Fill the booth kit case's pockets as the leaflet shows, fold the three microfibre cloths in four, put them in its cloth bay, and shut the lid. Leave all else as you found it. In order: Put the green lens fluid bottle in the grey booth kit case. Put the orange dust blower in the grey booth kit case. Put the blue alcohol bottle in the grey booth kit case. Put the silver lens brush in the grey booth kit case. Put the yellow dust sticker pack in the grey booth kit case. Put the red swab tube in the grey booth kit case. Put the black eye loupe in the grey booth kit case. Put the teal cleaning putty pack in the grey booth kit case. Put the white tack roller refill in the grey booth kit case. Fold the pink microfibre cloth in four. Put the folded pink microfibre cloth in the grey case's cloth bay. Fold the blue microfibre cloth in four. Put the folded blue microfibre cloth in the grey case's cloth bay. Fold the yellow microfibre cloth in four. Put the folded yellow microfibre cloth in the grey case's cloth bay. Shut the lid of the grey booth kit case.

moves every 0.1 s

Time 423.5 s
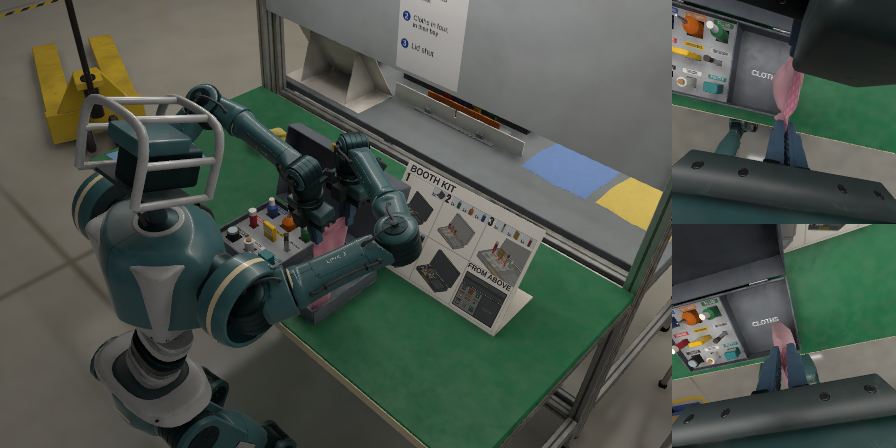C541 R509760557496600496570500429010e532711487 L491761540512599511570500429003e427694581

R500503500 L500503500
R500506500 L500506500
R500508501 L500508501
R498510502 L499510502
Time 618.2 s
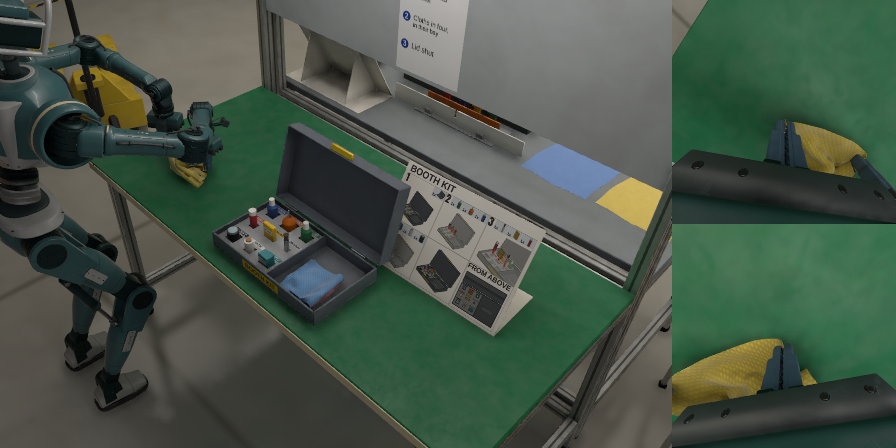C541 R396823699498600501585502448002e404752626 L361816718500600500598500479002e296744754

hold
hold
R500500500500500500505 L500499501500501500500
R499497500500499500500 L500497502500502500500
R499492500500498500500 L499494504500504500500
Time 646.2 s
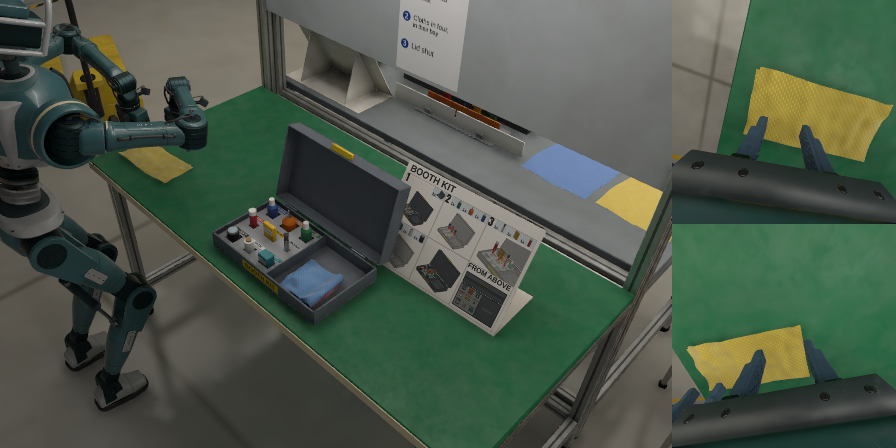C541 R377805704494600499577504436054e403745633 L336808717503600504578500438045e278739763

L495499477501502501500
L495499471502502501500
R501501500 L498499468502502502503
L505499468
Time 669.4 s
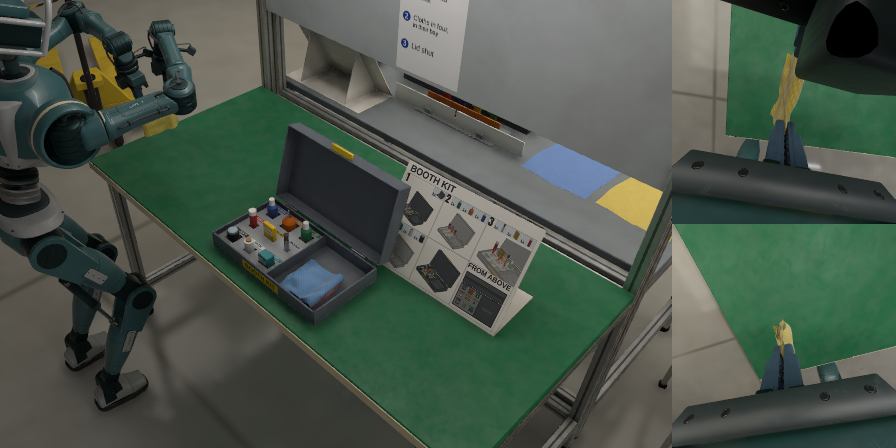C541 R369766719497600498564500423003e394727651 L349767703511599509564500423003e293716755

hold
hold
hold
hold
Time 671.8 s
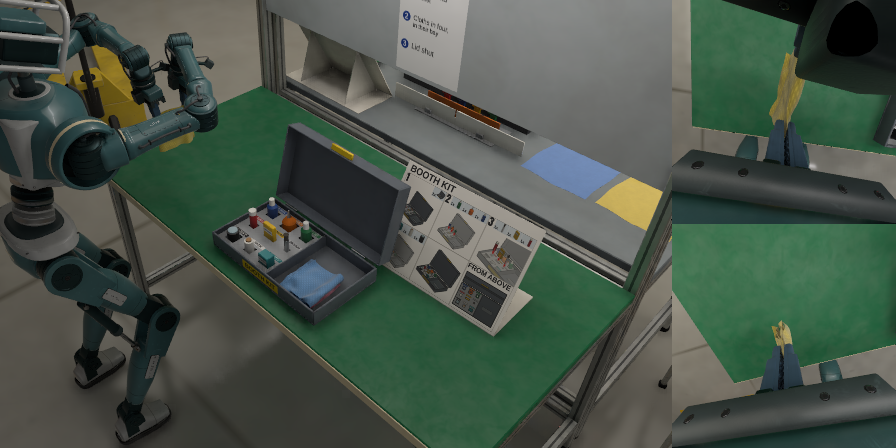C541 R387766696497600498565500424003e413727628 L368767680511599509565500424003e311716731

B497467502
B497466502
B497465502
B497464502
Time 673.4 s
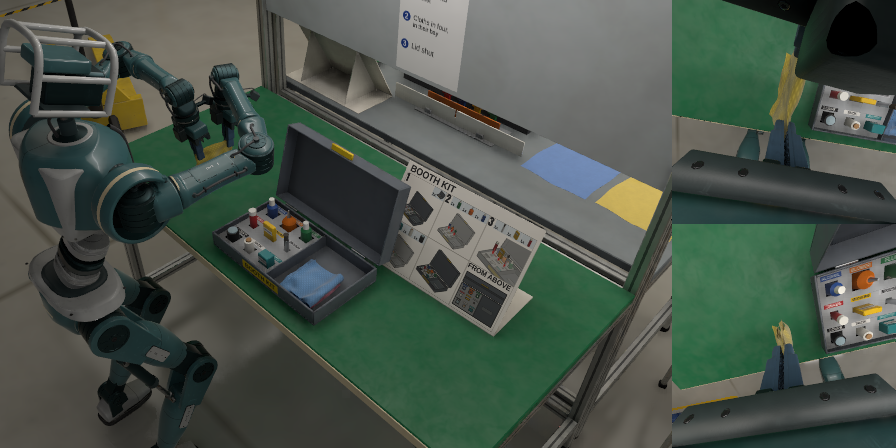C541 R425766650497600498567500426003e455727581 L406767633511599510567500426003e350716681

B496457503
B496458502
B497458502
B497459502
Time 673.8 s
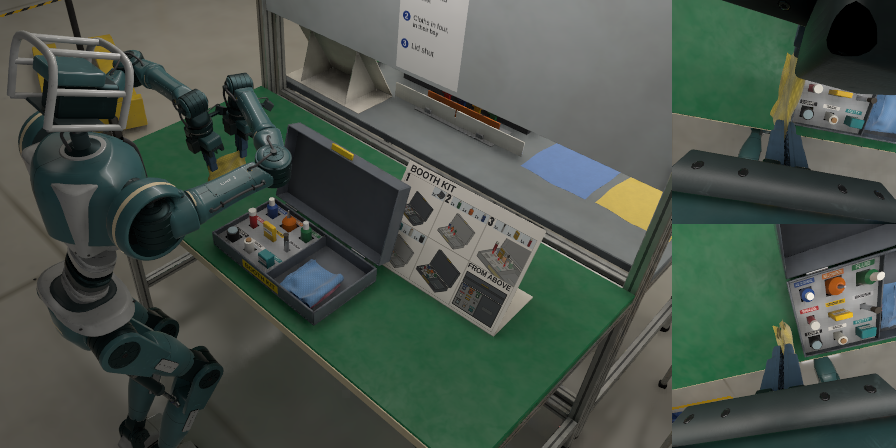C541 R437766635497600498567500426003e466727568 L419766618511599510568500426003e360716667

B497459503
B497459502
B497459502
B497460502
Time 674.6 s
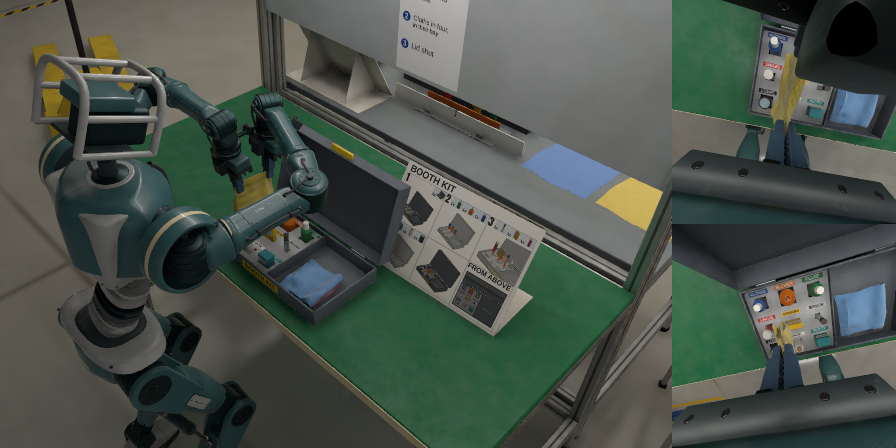C541 R458766611497600498568500427003e488727544 L440767594511599510569500427003e381716642

B497465502
B497466502
B498468502
B498469502
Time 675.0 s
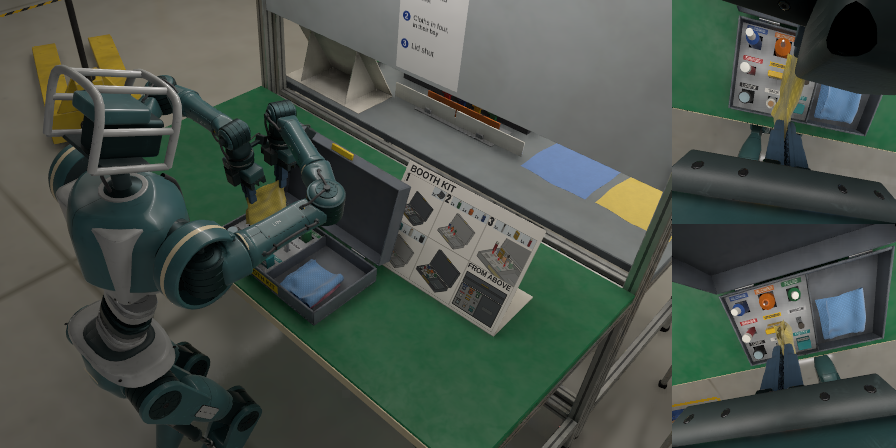C541 R467766601497600498569500428003e497727534 L449767583511599510569500428003e389716631

B498471501
B498472501
B498473501
B498475502
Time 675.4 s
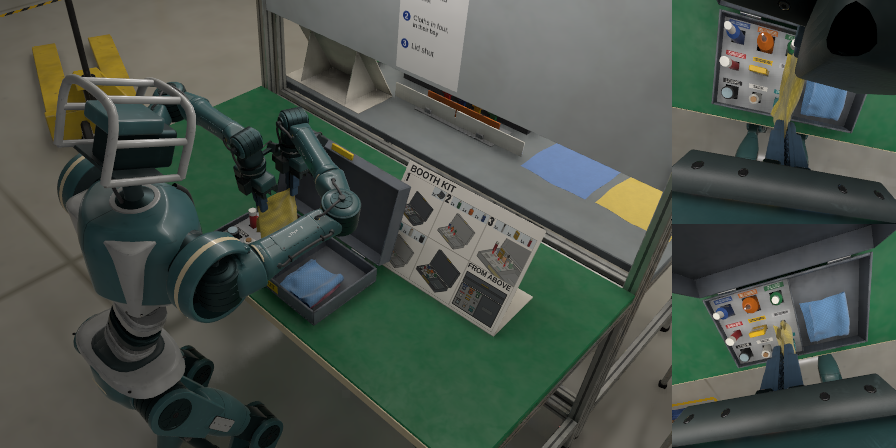C541 R475766592497600498569500428003e505727526 L457767575510599510569500428003e397716623

B498477502
B498479501
B498480501
B499481501
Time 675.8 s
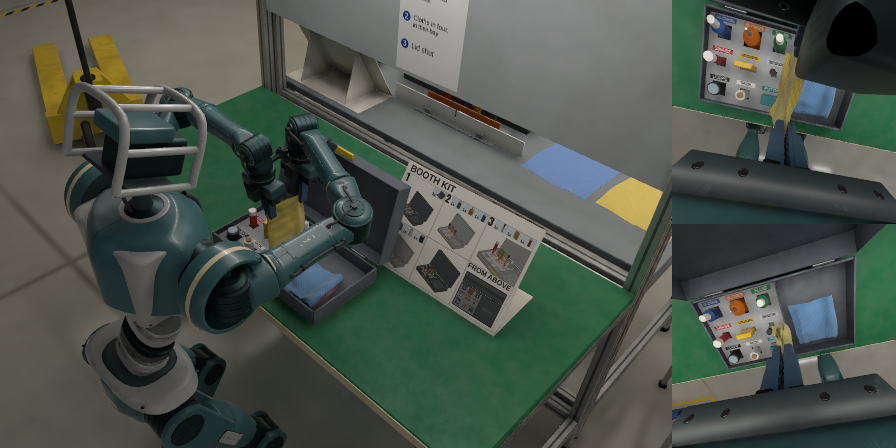C541 R481766586497600498569500428003e511727519 L462767568510599510570500428003e403716616

B499483501
B499486501
B499488501
B499489501
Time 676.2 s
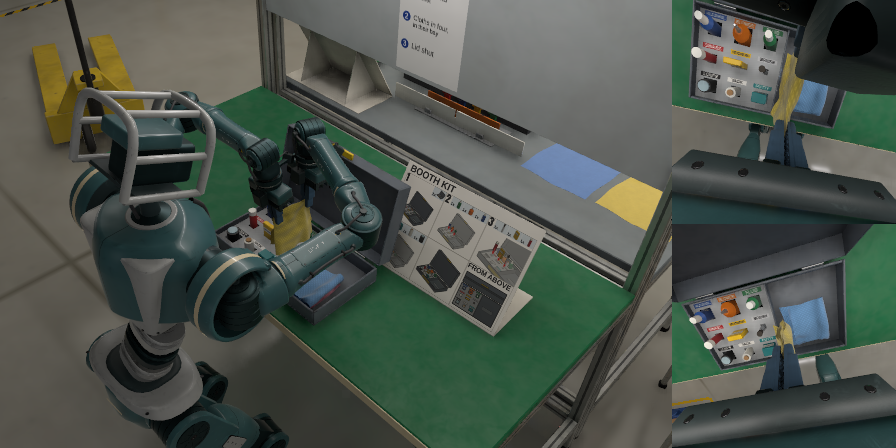C541 R485766581497600498570500428003e515727515 L466767564510599510570500428003e407716611

B499491500
B499493500
B500495500
hold
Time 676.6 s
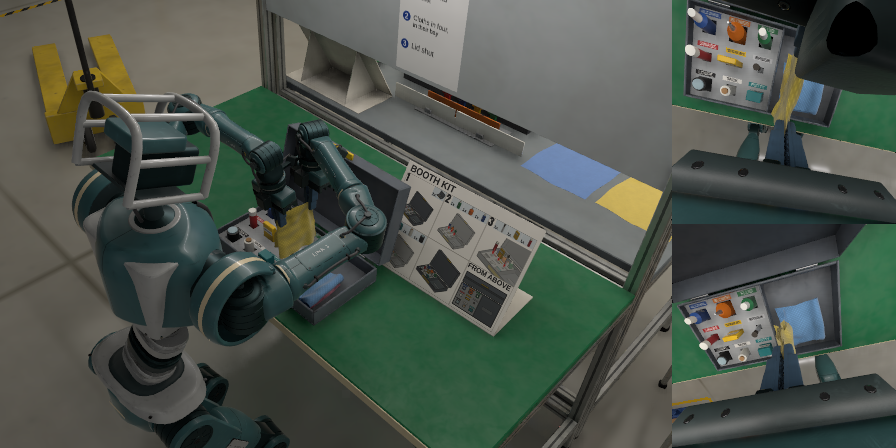C541 R487766579497600498570500428003e517727513 L469767562510599510570500428003e409716609

hold
hold
hold
hold
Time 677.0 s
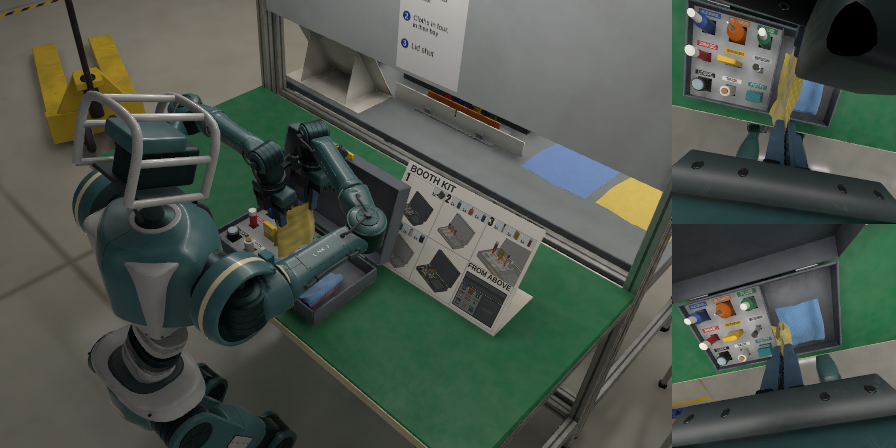C541 R487766579497600498570500428003e518727513 L469767562510599510570500428003e409716609

hold
hold
hold
hold
R500503500 L500503500
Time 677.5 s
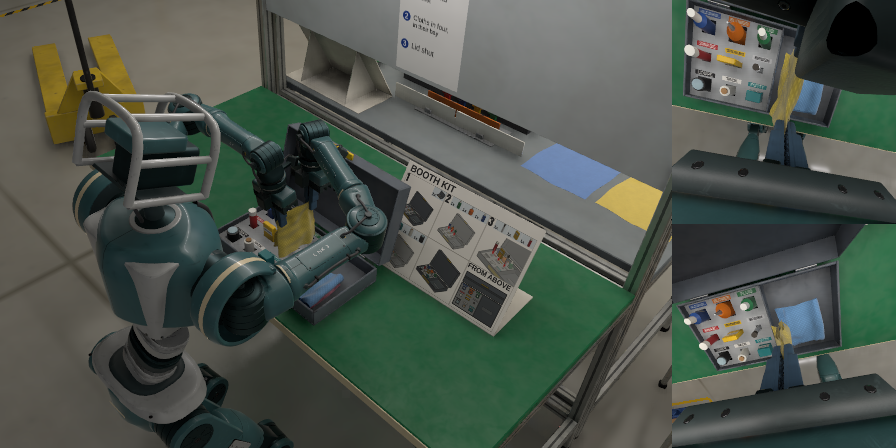C541 R487766579497600498570500428003e518727513 L469767562510599510570500428003e409716609

R501506501 L501506500
R501512501501500499500 L502512501
R502518502501499499500 L503518501500499500500
R502522502501499499500 L502522501501499499500
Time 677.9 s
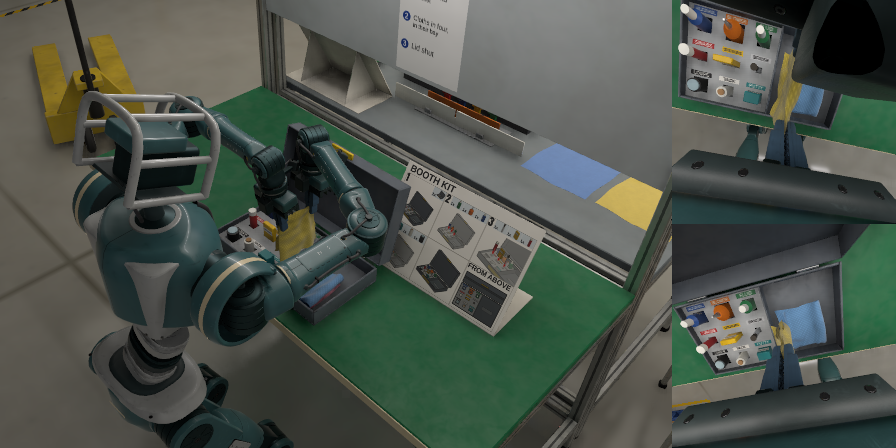C541 R487771579498600499570500429003e518729512 L469771562510599510570500429003e409719609

R501523502501499499500 L502523502
R500522502 L502522502
R500521502 L501521502500499500500
R500519502 L500519501
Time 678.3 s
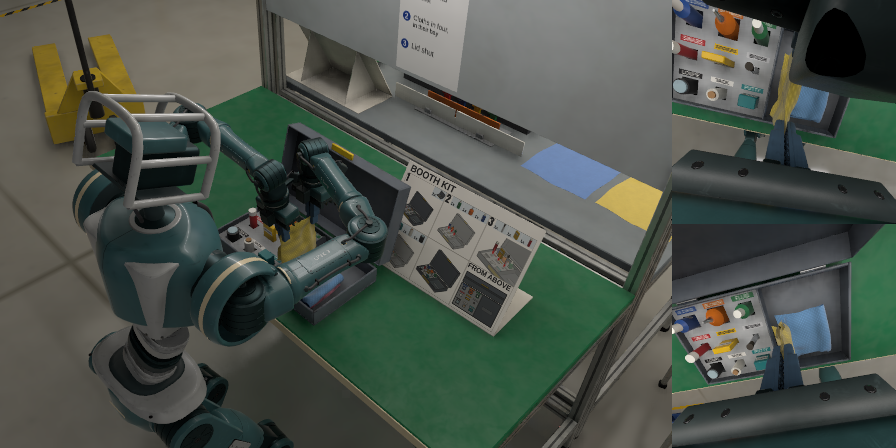C541 R488780580499600499571500429003e518734512 L470781563511599511571500429003e410723609

R499518501 L499518501
R499517500 L499517501
R500517499501500500500 L500517500501500501500
R502515498 L502515498
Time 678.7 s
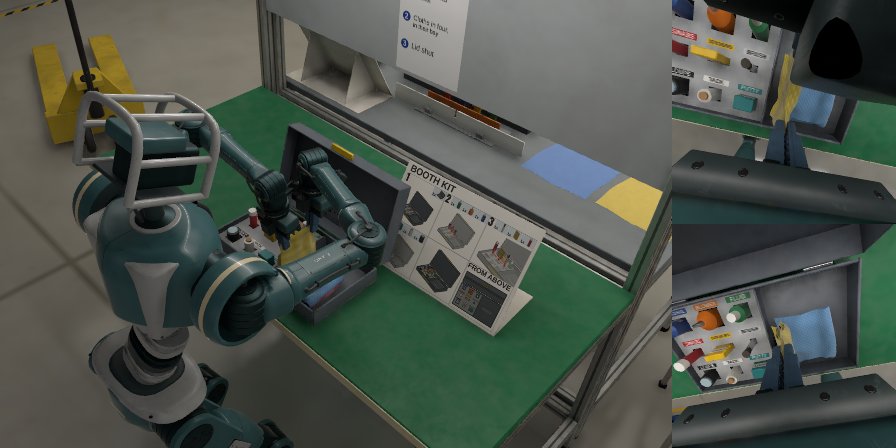C541 R487787580499600500571501430003e518738512 L470788563511599512571501430003e411727609

R504514496502500502500 L504514496502500502500
R505513494502500502500 L505512495503500502500
R506512493503500503500 L506512493503500502500
R507511493503500503500 L507511492503500503500
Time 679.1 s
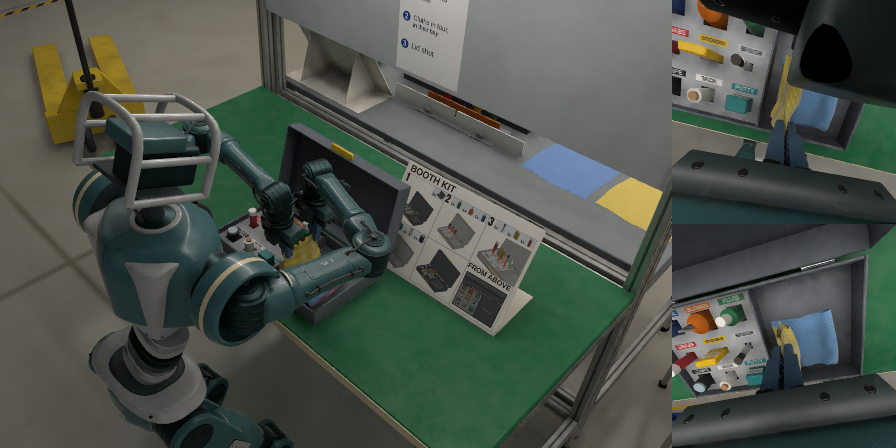C541 R489793578496600503571505430003e521741508 L472793561508599515571505430003e416729607

R508511492503500503500 L508511492503500503500
R509510491503501503500 L508510491503500503500
R509510490503501503500 L508511491503500503500
R509510491504500504500 L509511491504500503500
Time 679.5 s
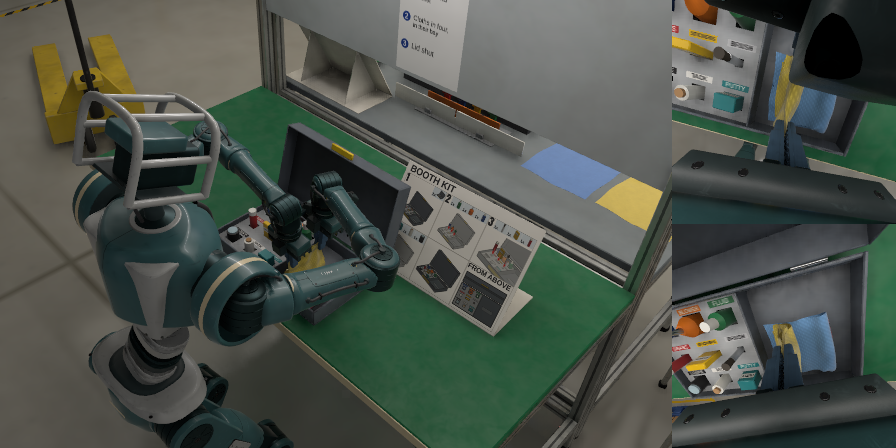C541 R493797575492599507570511430003e525745501 L475798557503598519571512430003e423731601

R509511491504500504500 L509511490504500503500
R509511490504500504500 L509511490504500504500
R509511490504500504500 L508511490504500504500
R509511490505500504500 L509511490504501504500
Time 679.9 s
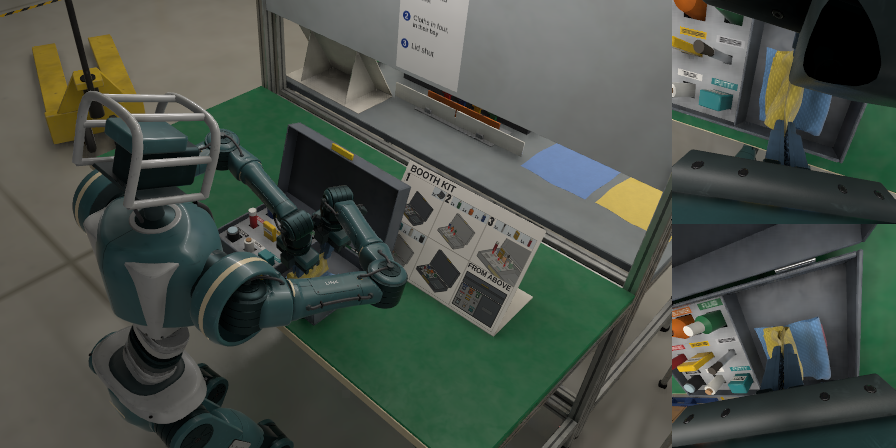C541 R497802571486598513569519431003e528748492 L479803553497597525570520431003e431734594

R509512490505500504500 L510511490504500504500
R509512490505500505500 L509511490505500505500
R509511490504500505500 L508511490505500505500
R509511491505500505500 L508511491505500505500
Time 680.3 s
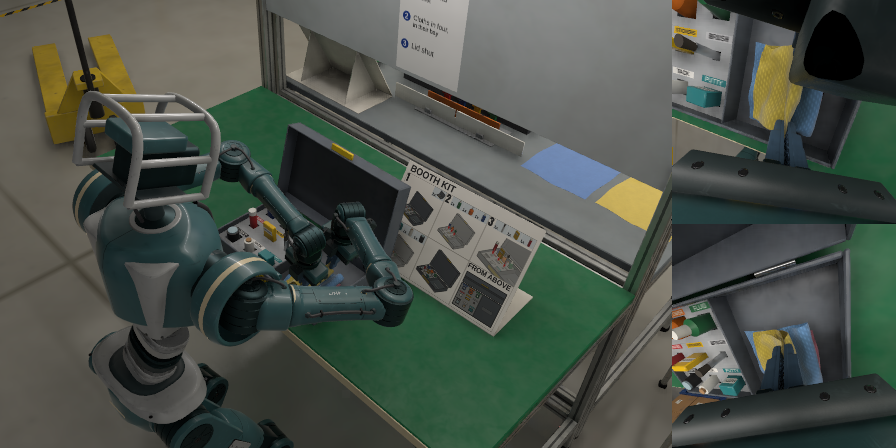C541 R500807566479596520568529432003e530752483 L483808549491595531568529432003e438736585

R508511492505500505500 L508511492505500504500
R507510493504500504500 L507510493504500504500
R506508494504501503500 L506509494504500503500
R504506496503500503500 L504506496503500502500
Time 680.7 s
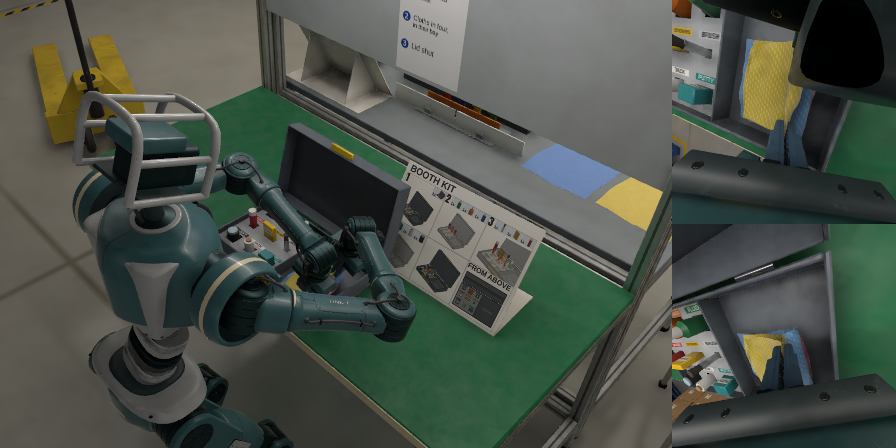C541 R503811563473593525566537434003e531755476 L486812546485592537566537435003e443739577

R502504497502500502500 L502504497502501502500
hold
R500501500 L500500500500500500500
hold
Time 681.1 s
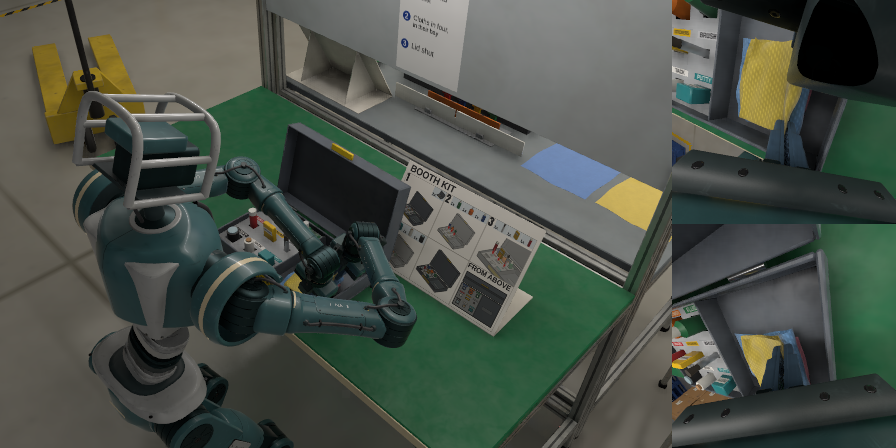C541 R504812563472592527565539435003e531756474 L486813545484591539565539435003e444740575

hold
hold
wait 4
R500499500500500500510 L500500500500500500510
R499499501500500500509 L499499501500500500509
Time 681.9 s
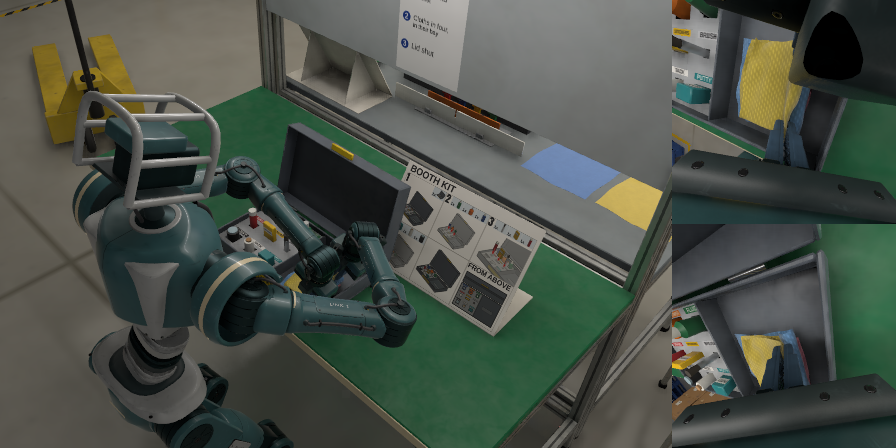C541 R504812563472592527565539435005e531756474 L486813545484591539565539435009e444740575

R499499501
R499499501500500500505 L499499501500500500506
L499499501
R499499500
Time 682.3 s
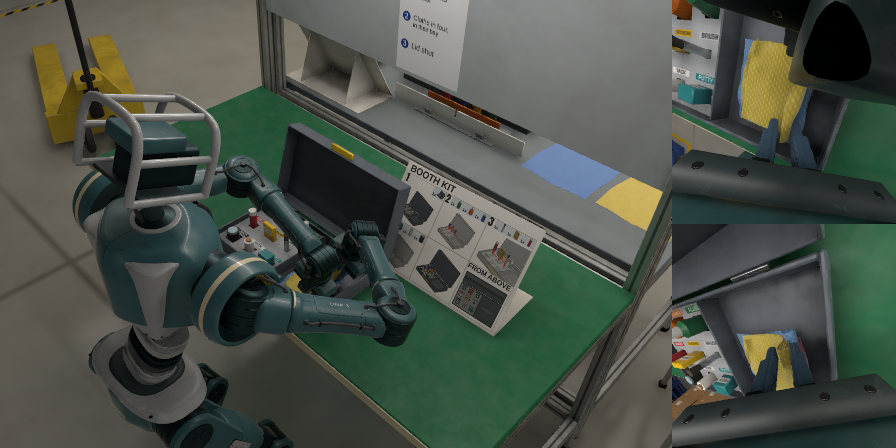C541 R503812563472592527565539435018e531756474 L486812545484591539565539435018e444740575

R501499498499500499500 L502499498499500499500
R504499496498500498500 L504499495498500498500
R506499495497500498500 L505498494497500498500
R505499494497500498500 L505499495497500498500
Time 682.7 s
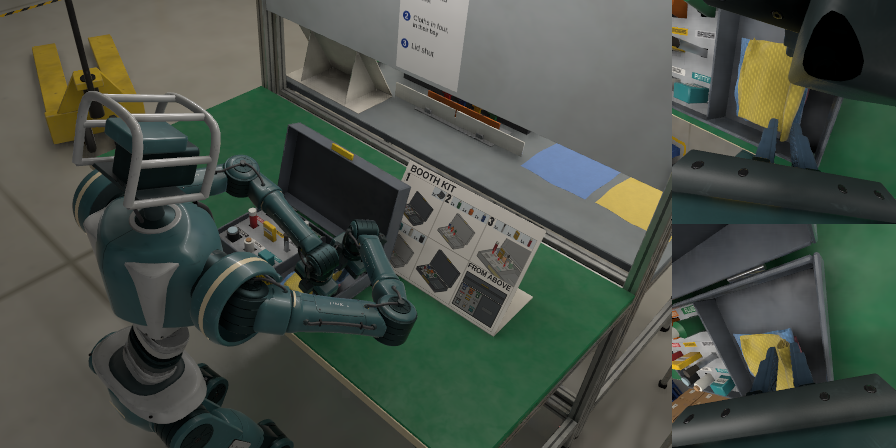C541 R505811562474593525566536434018e532755474 L487812544486592536566536434018e444739575

R505498494497500497500 L505499495497500498500
R505498495497500497500 L505498495497500497500
R504495496496500496500 L505495495496500496500
R503491496495500495500 L504491496495500495500
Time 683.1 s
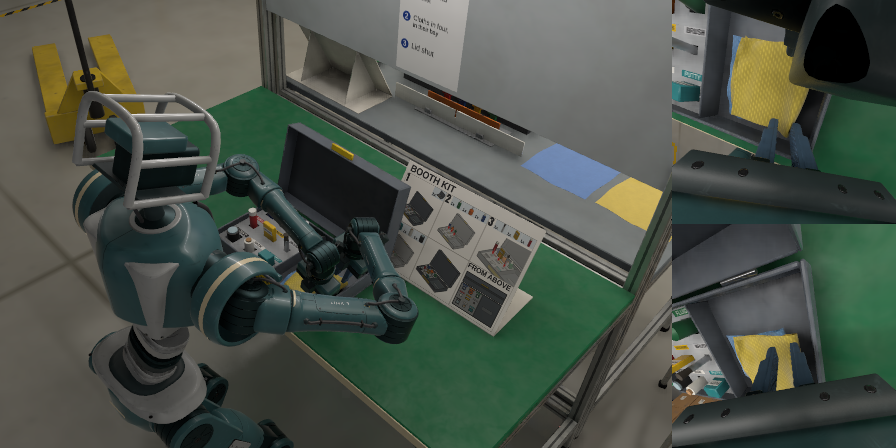C541 R507810560477595521567531433018e532753475 L489811542489594533567531433018e443739576

R503488496494500494500 L503489497495500494500
R503488497494500494503 L503488497494500494503
R500487500494499494500 L500486500494500494500
R497484503494500495503 L498484503494500494500
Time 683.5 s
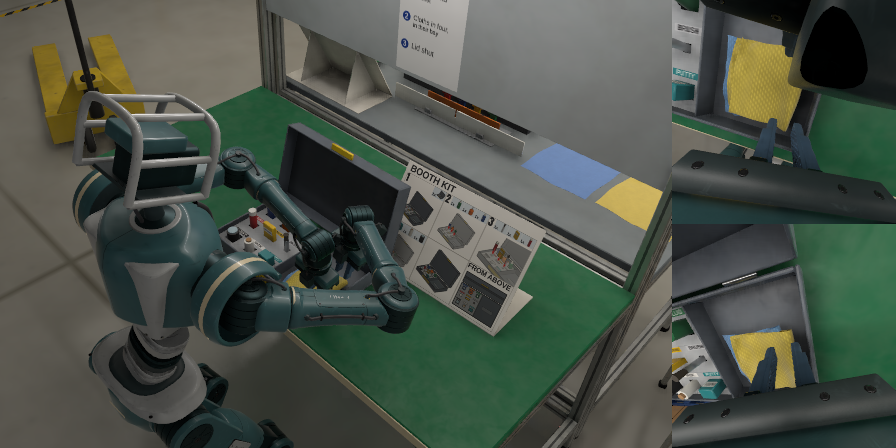C541 R508805558487598513570518431021e532749479 L490805541498597524570518431021e440737582

R496482505494500495500 L496482504495500494500
R495482505495500495508 L495482505495500495509
R492480508496500496500 L492480508495500496500
R488478512496500497508 L489478512496500497508
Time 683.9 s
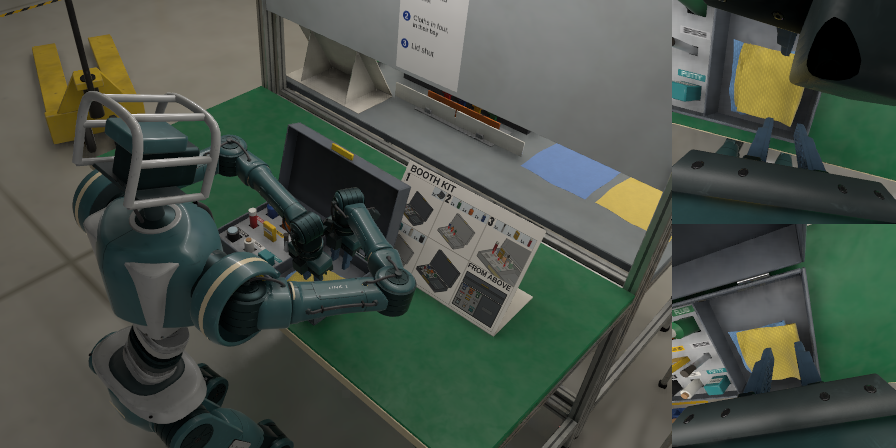C541 R505797561493600505570508429030e531744486 L488798543506598517571508430030e435733590

R487476515497500497500 L487476515497500497500
R486476515497500497507 L486477515497500498507
R486476515497499497500 L486476515497500498500
R487478514497500498500 L487478513498500498500
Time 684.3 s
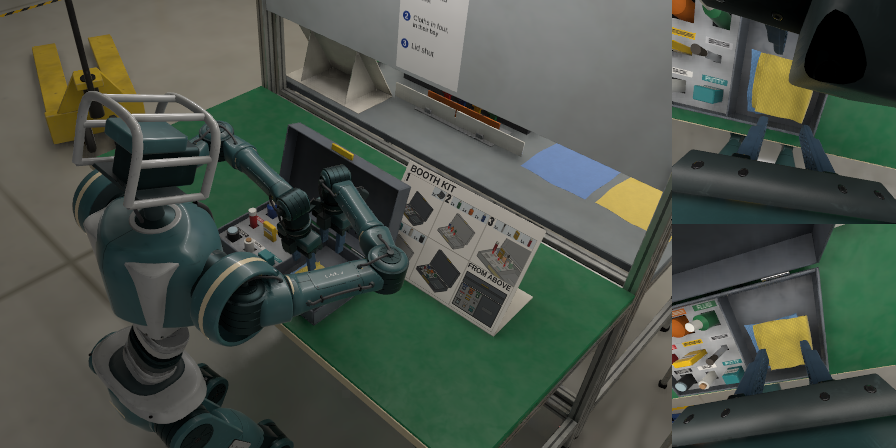C541 R500788566497600501571503429045e528739497 L483789549509599513571502429045e426728599

R492486509498500499500 L492486508
L497495503
hold
hold
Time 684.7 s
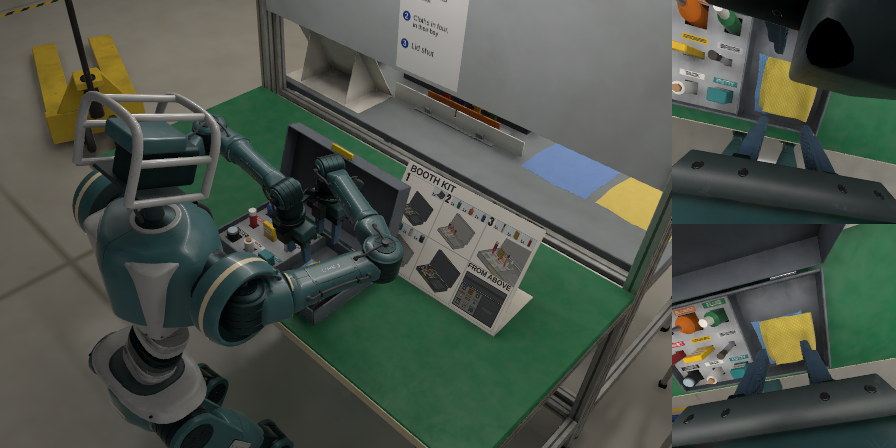C541 R498783569499600499571500429045e526737501 L480784552511599512571500429045e423726601

R502500497 L498499502500499500500
R505499493 L495496504500498500500
R511498487 L490491508500497500500
R516497482 L485487512500496500500
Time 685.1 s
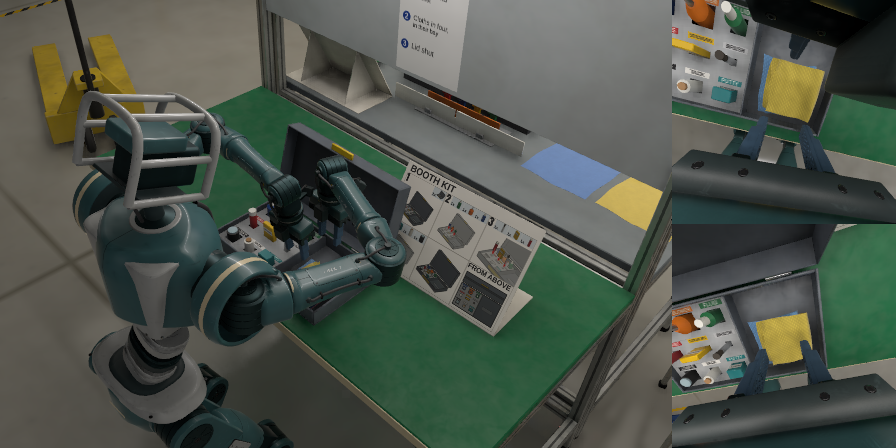C541 R500783566499600499571500429045e528737497 L478782553511599512572500431045e421725603

R520496477 L481484516500495500500
R522496473 L480482518500494500500
R522496470500499499500 L482481519499493500500
R521497469500498499513 L485480520500491499504
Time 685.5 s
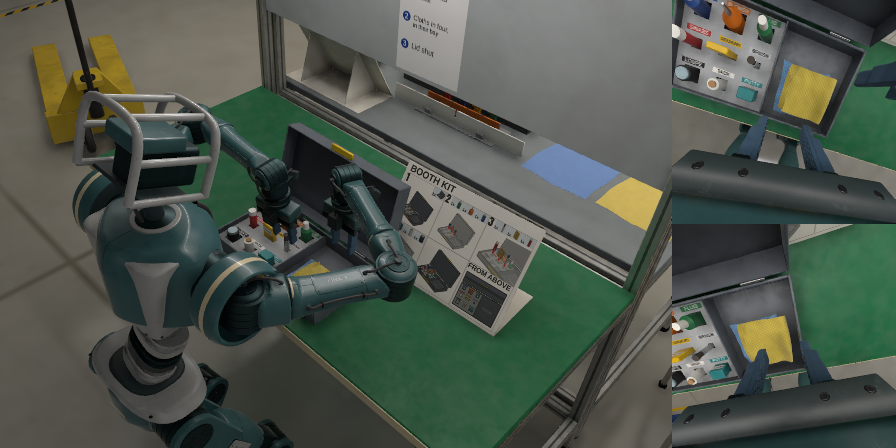C541 R509781556499600499571500430045e533736485 L470775561510599512578500437045e412722608

R519497466500497500500 L492480520500488497500
R516497463500496500524 L500480520499486495504
R514497461500495500500 L506479521499484494500
R512498460500495500519e503494457 L509479522499482494504
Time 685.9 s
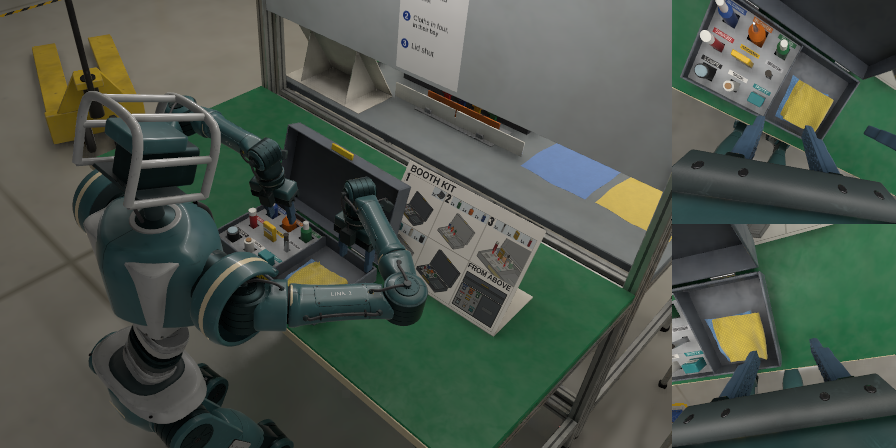C541 R516780541500600500575500434071e536736469 L469766569514598513588494454053e404718611

R512498459500494500500e500495457 L511479522499481494500
R512497459500494500517 L512479521499481493504
R512497459500494500500 L512479522500482493500
R511498460499494500517 L511479522500482493504
